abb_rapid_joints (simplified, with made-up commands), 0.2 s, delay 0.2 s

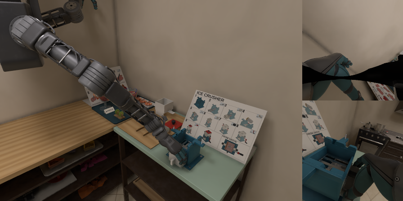R joints 42 59 -91 60 25 -41 143, 487 -635 914, 31 2 -95, 8 -100 0, 78, tips 15 1 125, 21 94 125, 4 95 125, -12 88 122. L joints 104 -20 53 87 -64 -115 -54, 532 393 1635, 0 0 -100, -100 0 0, 96, tips 15 12 123, 21 -106 124, 4 -106 125, -13 -107 122. Torso joints 707. Base. Camera -60 -1094 1551, 57 70 -42, 78 -63 0
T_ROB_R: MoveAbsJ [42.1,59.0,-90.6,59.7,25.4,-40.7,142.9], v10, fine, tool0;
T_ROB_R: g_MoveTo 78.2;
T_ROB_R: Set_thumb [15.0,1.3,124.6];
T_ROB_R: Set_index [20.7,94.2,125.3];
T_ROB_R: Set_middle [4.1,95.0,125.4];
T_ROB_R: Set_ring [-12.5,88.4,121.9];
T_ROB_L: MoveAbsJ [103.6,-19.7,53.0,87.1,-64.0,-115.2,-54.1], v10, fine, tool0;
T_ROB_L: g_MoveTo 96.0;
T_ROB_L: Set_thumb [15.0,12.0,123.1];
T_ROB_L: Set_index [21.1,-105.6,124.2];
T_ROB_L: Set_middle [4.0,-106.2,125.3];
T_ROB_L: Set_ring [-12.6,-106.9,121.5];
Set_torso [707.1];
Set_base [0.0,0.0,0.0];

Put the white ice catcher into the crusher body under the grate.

T_ROB_R: MoveAbsJ [42.1,59.0,-90.6,59.7,25.4,-40.6,143.0], v10, fine, tool0;
T_ROB_R: g_MoveTo 91.8;
T_ROB_R: Set_thumb [14.8,-8.8,123.3];
T_ROB_R: Set_index [20.8,103.1,124.5];
T_ROB_R: Set_middle [4.2,104.1,125.3];
T_ROB_R: Set_ring [-12.5,100.1,121.9];
Set_base [-0.1,0.0,0.0];
